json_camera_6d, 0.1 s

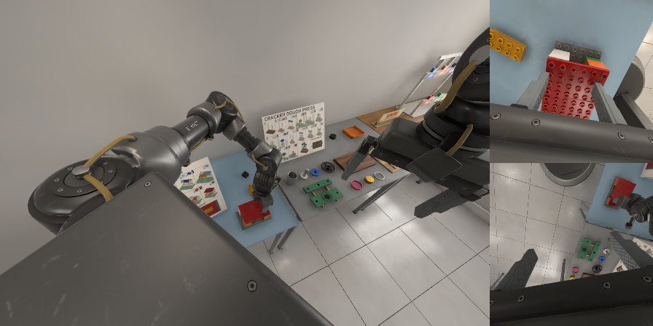R 247 49 293, 0 64 77, -78 -48 40, 110. L 75 191 768, 0 64 77, 37 71 -59, 66. Base. Camera 806, 0 -64 -77
{"right": {"position": [0.247, 0.049, 0.293], "rotation": [-0.624, 0.598, -0.503, -0.782, -0.478, 0.401], "gripper": 0.110}, "left": {"position": [0.075, 0.191, 0.768], "rotation": [0.928, -0.287, 0.236, 0.372, 0.714, -0.594], "gripper": 0.066}, "base": [0.000, 0.000, 0.000]}

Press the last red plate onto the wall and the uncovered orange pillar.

{"right": {"position": [0.247, 0.048, 0.293], "rotation": [-0.624, 0.598, -0.503, -0.782, -0.477, 0.401], "gripper": 0.110}, "left": {"position": [0.075, 0.191, 0.768], "rotation": [0.928, -0.287, 0.236, 0.371, 0.714, -0.594], "gripper": 0.054}, "base": [0.000, 0.000, 0.000]}
